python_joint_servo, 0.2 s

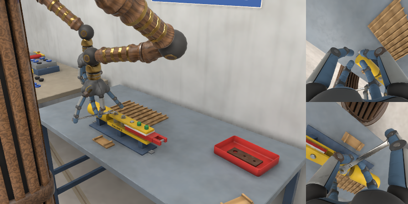R joints 4 59 -110 103 53 -81 28, 374 163 147, 2 -1 -100, 17 99 -1, 12, tips 0 -15 178, 115 -2 177, 0 17 178, -129 0 171. L joints 66 94 -133 114 73 -49 -126, 513 423 208, 0 0 -100, 100 2 0, 34, tips 0 27 179, 27 0 179, 0 -27 179, -26 0 179. Torso joints 632. Base. Camera -339 -927 735, 65 65 -38, 71 -71 0
right.servo_j([0.077, 1.023, -1.926, 1.806, 0.930, -1.417, 0.488])
right.gripper.move(0.012)
right.move_thumb(0.000, -0.015, 0.178)
right.move_index(0.115, -0.002, 0.177)
right.move_middle(0.000, 0.017, 0.178)
right.move_ring(-0.129, 0.000, 0.171)
left.servo_j([1.154, 1.637, -2.323, 1.986, 1.279, -0.859, -2.206])
left.gripper.move(0.034)
left.move_thumb(0.000, 0.027, 0.179)
left.move_index(0.027, 0.000, 0.179)
left.move_middle(0.000, -0.027, 0.179)
left.move_ring(-0.026, 0.000, 0.179)
torso.move(0.632)
base.move(0.000, 0.000, 0.000)

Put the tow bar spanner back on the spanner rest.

right.servo_j([0.167, 1.025, -1.943, 1.895, 0.919, -1.457, 0.611])
right.gripper.move(0.000)
right.move_thumb(-0.001, 0.005, 0.165)
right.move_index(0.116, 0.000, 0.177)
right.move_middle(0.002, -0.016, 0.156)
left.servo_j([1.153, 1.635, -2.323, 1.986, 1.276, -0.860, -2.204])
left.move_thumb(0.000, 0.027, 0.178)
left.move_index(0.027, 0.001, 0.179)
torso.move(0.633)
